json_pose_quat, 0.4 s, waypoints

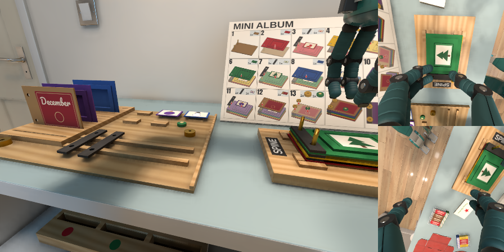R 422 -195 1030, 0 0 -100, 75 66 1, 114, tips 0 -66 145, 12 65 147, -12 65 147. L 525 -36 977, 2 -2 -100, -97 -26 -2, 30, tips 0 24 146, 12 -23 147, -12 -23 146. Base. Head 30 21. Camera 185 46 1019, 81 47 -36, 50 -87 0
{"right": {"position": [0.422, -0.195, 1.030], "rotation": [0.002, 0.415, 0.910, 0.002], "gripper": 0.114, "thumb": [0.000, -0.066, 0.145], "index": [0.012, 0.065, 0.147], "middle": [-0.012, 0.065, 0.147]}, "left": {"position": [0.525, -0.036, 0.977], "rotation": [0.001, 0.793, -0.609, 0.017], "gripper": 0.030, "thumb": [0.000, 0.024, 0.146], "index": [0.012, -0.023, 0.147], "middle": [-0.012, -0.023, 0.146]}, "base": [0.000, 0.000, 0.000], "head": [0.523, 0.365]}

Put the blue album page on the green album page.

{"right": {"position": [0.422, -0.195, 1.029], "gripper": 0.115}, "left": {"position": [0.521, 0.056, 0.993], "rotation": [0.002, 0.793, -0.609, 0.015], "gripper": 0.021, "thumb": [0.000, 0.017, 0.144], "index": [0.012, -0.018, 0.146], "middle": [-0.012, -0.020, 0.147]}, "head": [0.524, 0.364]}
